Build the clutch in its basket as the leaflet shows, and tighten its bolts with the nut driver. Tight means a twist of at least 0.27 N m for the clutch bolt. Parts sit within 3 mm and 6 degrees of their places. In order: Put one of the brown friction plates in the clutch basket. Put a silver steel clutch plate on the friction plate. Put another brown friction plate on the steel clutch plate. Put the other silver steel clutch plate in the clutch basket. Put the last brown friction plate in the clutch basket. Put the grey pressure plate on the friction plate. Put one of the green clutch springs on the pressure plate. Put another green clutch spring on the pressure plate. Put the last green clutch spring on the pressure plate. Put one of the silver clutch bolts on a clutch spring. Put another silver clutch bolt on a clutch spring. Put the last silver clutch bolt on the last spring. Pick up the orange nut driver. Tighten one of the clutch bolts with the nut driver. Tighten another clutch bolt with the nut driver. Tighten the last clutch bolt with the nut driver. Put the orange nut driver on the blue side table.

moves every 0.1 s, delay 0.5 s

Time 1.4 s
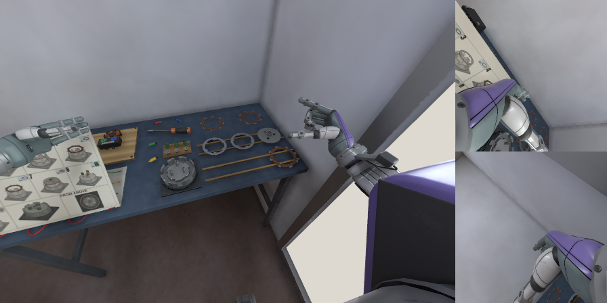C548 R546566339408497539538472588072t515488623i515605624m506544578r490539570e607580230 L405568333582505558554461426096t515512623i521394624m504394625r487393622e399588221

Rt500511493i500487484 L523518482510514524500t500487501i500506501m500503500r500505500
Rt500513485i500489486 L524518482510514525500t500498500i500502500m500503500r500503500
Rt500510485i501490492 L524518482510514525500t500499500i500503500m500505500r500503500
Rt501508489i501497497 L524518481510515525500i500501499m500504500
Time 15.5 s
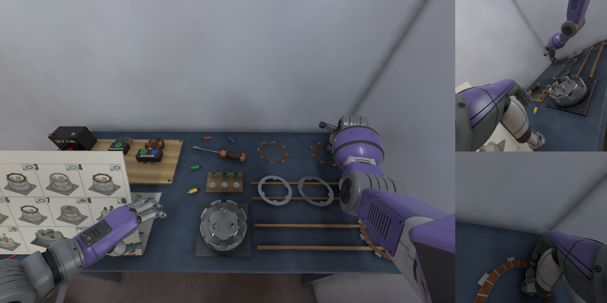C548 R616637381500600500561500580010t518529606i518563607m506544574r490540566e576582291 L454607282523592531445539426070t515496625i521411625m504411625r488410622e391568186

Rt501504498i501496498m500500498r500501498
Rt501505497i501495497m500500497r500500497
Rt500506497i501494497m500500497r500500497
Rt500507497i501493497m500500497r500500497
Ri501492497m500500497r500500497
Rt500508496m500500497r500500497
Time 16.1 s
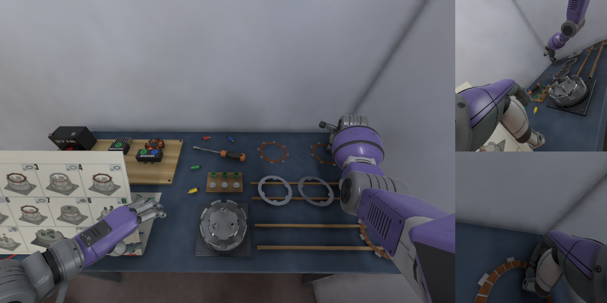C548 R616637381500600500561500580006t518531607i518560607m506544574r490540566e576582291 L454607282523592531445539426070t515496625i521411625m504411625r488410622e391568186

R500502499
R500498499m500500497r500501497
R500494499
R500490500i502491496m500500497r500501498
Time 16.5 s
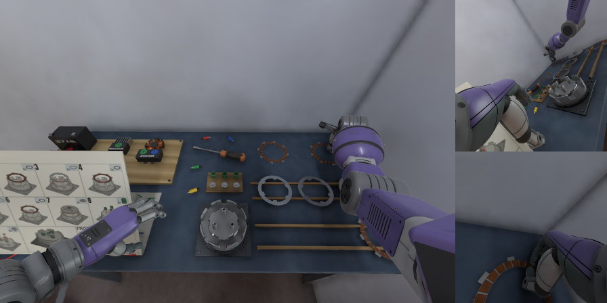C548 R616637381500600500561500580006t518531607i518561608m506544570r490540561e576582291 L454607282523592531445539426070t515496625i521411625m504411625r488410622e391568186

R498488499
R493487496m500501498r500501498
R487485492501500500500
R481482488
